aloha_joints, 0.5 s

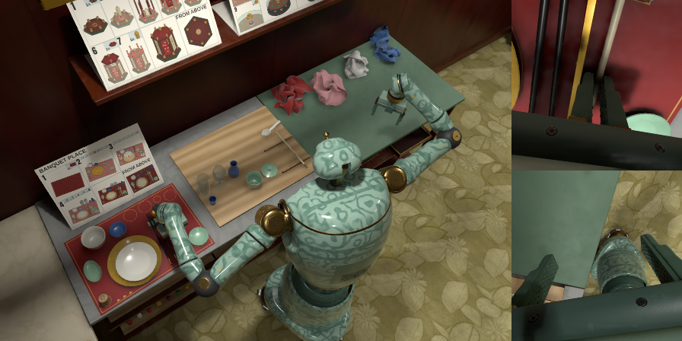R joints 131 80 -85 113 -139 153 -159, 413 -416 233, 2 0 -100, -76 -66 -1, 99. L joints 144 122 -120 114 115 -123 53, 304 574 17, 5 2 -100, 26 -97 -1, 9. Torso joints 197. Base. Camera -455 572 1627, 49 -22 -84, -36 -93 3
[2.516, 2.123, -2.088, 1.989, 2.014, -2.139, 0.925, 0.09, 2.281, 1.400, -1.491, 1.964, -2.418, 2.672, -2.783, 0.90, 0.197, 0.000, 0.000, 0.000]

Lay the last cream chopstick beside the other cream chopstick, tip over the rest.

[2.427, 2.058, -1.926, 2.030, 2.191, -2.249, 1.060, 0.09, 2.275, 1.401, -1.490, 1.963, -2.415, 2.666, -2.779, 0.90, 0.198, 0.000, 0.000, 0.000]
